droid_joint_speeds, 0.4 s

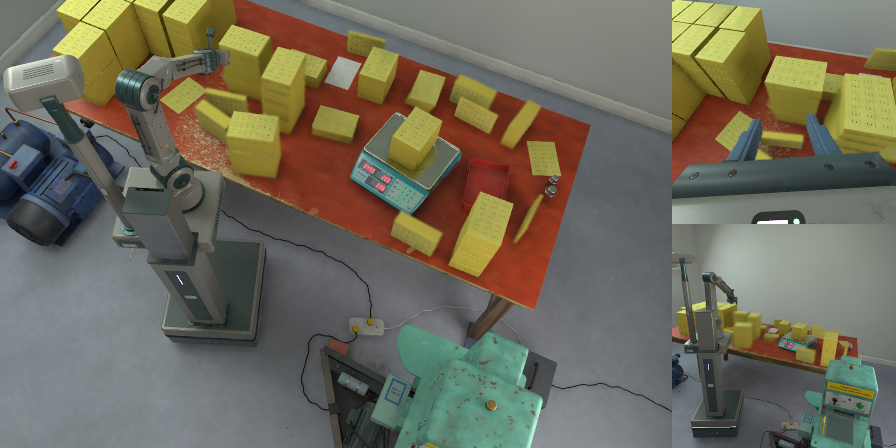R joints 45 -4 26 130 75 16 95, 536 -98 454, 77 0 -63, 0 -100 0, 56. Torso joints 600. Base. Camera -915 -554 1940, 46 -1 -89, 5 -100 3

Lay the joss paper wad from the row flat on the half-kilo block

[0.00, 0.00, 0.00, 0.00, 0.01, 0.00, -0.02, 0.49, 0.000, 0.101, 0.003, 0.160]
